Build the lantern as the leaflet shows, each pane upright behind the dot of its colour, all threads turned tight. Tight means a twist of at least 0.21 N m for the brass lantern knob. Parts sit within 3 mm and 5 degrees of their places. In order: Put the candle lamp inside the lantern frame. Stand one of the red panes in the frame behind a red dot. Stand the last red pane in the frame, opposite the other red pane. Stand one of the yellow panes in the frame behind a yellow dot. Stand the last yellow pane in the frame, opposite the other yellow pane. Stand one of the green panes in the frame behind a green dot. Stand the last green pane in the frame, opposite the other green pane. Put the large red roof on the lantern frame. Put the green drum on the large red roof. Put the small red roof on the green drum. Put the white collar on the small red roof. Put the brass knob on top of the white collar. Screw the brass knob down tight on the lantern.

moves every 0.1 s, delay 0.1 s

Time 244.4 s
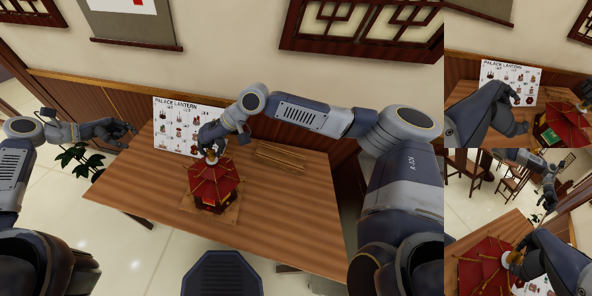C551 R492606332500600501400500501013t515527624i516567625m506544571r490540563l478539557e591558308 L419602346578561488485500401033t515486624i515420625m506457574r490460566l479461559e382593252

R501499498500505501500t503534486i505466485m500500497r500500497l501501498
R501499498500512501500m500500497r500500497l501501498
R501499499500516500500m500500497r500500497l500500498
R501499499501518500500
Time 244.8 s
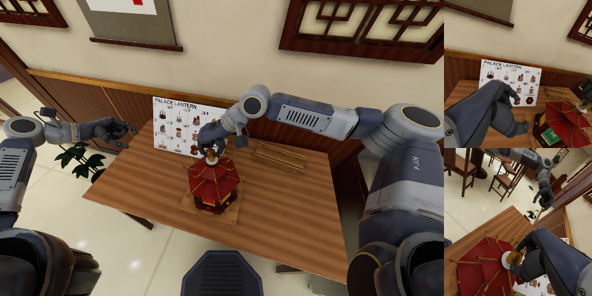C551 R492606332499600501401499516013t512527624i516567625m506544568r490540560l479541554e593555307 L419602346578561488485500401033t515486624i515420625m506457574r490460566l479461559e382594253

R501499500501518500500t508534486m500500497r500501497l500500498e501478497
R501499501500518500500
R501499501500518500500t513534486m500500497l500501498
R502499500500519500500
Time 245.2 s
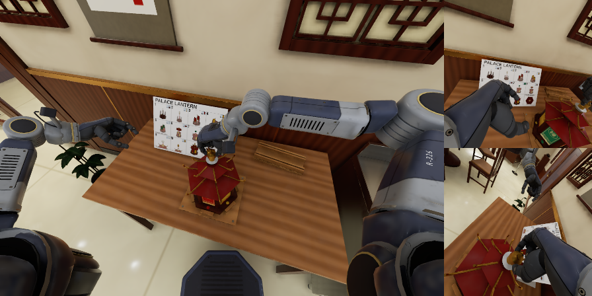C551 R492606332500600501409499541012t508527623i517566625m506544564r490541557l478541552e593547306 L419602346578561488485500401033t515486624i515420625m506457574r490460566l479461559e382593253

R502499500500519500500t514535485i504468485m500501498r500501499l500501499
R502499499500518500500
R502499499500518499500t515535485r500501499e489485502
R502499499500519499500
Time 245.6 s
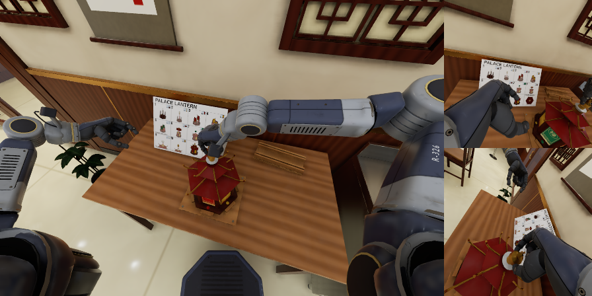C551 R492606332500600501423499564012t507528623i519566625m506545563r490542556l478542551e590541306 L419602346578561488485500401033t515486624i515420625m506457574r490460566l479461559e382593253

R502499499501514500500t518535485r499501499
hold
hold
Rt520535485r500501500
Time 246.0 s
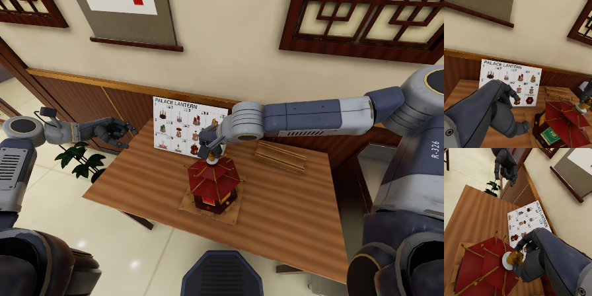C551 R492606332500600502431499572012t507528623i519566625m506545563r490543556l478542551e588539307 L419602346578561488485500401033t515486624i515420625m506457574r490460566l479461559e382593253

hold
Rt521536484
Rt516533488i502469486
Rt509515496i500486496
